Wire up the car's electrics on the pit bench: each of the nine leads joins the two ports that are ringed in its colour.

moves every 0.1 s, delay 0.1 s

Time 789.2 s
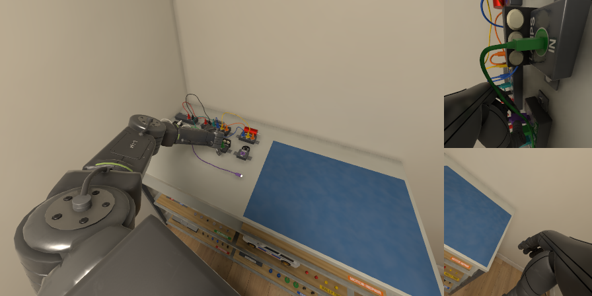C546 R624578226500600500559500581081t513490603i518589604m503590605r489590602l476588586e588563142 L473646415433564538452502412000t512468589i515448593m506462553r492464547l482465543e442576337 E537546

L497505499
L497505498
L496505498
L497506498
L497506498
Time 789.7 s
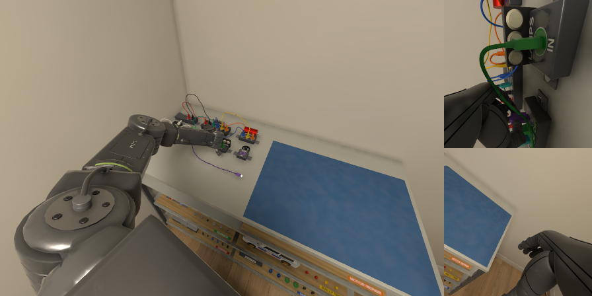C546 R624578226500600500559500581081t513490603i518589604m503590605r489590602l476588586e588563142 L472646414433564538452503412000t511467589i515447593m506462553r492464547l482465543e442576337 E537546

L497506498
hold
hold
hold
hold
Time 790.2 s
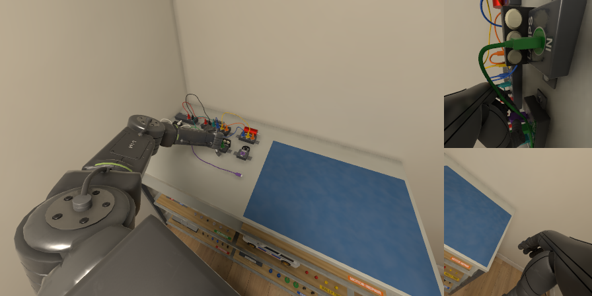C546 R624578226500600500559500581081t513490603i518589604m503590605r489590602l476588586e588563142 L472646414433564539452503412000t511466589i514446593m506462553r492464547l482465543e442576337 E537546

hold
hold
hold
hold
hold
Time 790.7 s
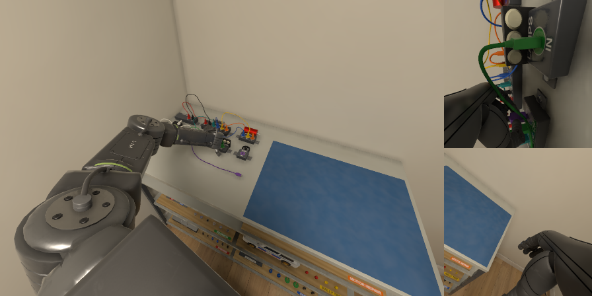C546 R624578226500600500559500581081t513490603i518589604m503590605r489590602l476588586e588563142 L472646414433564539452503412000t511466589i514446593m506462553r492464547l482465543e442576337 E537546

hold
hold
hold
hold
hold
